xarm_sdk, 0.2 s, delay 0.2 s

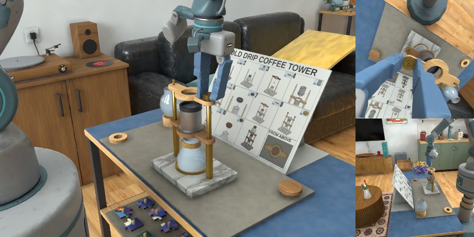R 501 37 259, -3 8 -100, -27 96 8, 26. Base. Camera 44 -644 542, 45 80 -39, 86 -50 -4
arm.set_servo_cartesian([501.0, 36.8, 258.9, 175.3, -0.4, -164.3])
arm.set_gripper_position(250)
base.move(0.0, 0.0, 0.0)

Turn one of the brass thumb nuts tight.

arm.set_servo_cartesian([513.1, 33.8, 258.6, 175.1, 0.1, -221.0])
arm.set_gripper_position(194)
base.move(0.1, 0.2, 0.0)
